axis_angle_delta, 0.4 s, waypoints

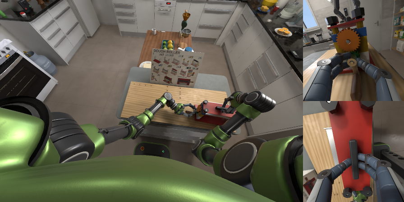R 432 -436 1078, 0 0 -100, -100 5 0, 9, tips 0 -11 144, 12 16 146, -12 16 146. L 436 -277 975, 3 -100 -8, -95 0 -31, 8, tips 0 13 143, 12 -13 146, -12 -13 146. Base. Head 8 62. Camera 98 5 1696, 46 6 -88, 13 -99 0

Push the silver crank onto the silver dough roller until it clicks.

right position: 0.1 0.1 0.6; rotation: 0.11 -0.94 0.33 0.2; gripper: 1.6; thumb: 0.0 -0.4 0.0; index: 0.0 0.4 0.0; middle: 0.0 0.4 0.0
left position: 0.0 0.1 0.0; rotation: 0.34 -0.05 -0.94 0.2; gripper: 1.5; thumb: 0.0 0.4 0.0; index: 0.0 -0.4 0.0; middle: 0.0 -0.4 0.0
